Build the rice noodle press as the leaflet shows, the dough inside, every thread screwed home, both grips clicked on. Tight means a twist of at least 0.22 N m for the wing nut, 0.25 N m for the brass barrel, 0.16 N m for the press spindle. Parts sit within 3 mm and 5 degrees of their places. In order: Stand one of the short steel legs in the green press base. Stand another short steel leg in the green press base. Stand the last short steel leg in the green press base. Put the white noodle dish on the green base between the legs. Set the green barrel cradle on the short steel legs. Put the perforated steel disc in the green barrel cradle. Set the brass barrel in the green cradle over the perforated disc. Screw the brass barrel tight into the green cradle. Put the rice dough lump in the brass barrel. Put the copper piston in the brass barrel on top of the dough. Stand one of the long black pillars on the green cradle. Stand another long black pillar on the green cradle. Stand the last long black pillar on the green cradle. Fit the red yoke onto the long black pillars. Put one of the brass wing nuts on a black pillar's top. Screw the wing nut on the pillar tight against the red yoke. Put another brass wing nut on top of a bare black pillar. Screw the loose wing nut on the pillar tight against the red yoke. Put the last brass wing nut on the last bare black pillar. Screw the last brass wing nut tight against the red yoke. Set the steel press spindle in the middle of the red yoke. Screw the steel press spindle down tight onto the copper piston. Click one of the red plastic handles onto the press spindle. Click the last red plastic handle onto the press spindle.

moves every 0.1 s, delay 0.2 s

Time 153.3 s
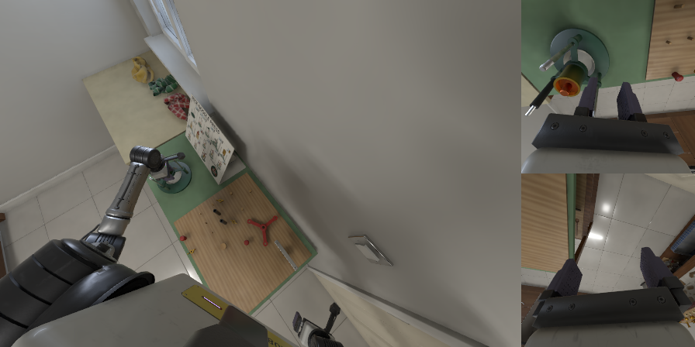C568 R547692184500600500589500455094e531621108 L399690323500600500529500404034e385644243 E527568

L539516468
L540517467
L539516468
L538516468499500500500
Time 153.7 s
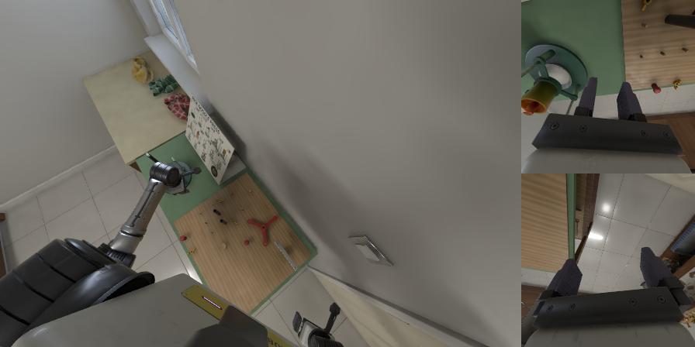C568 R547692184500600500589500455094e531621107 L416697309500600500530500404034e392648231 E527568

L537515470e522507478
L535514472
L529511476500500500500
L521509481
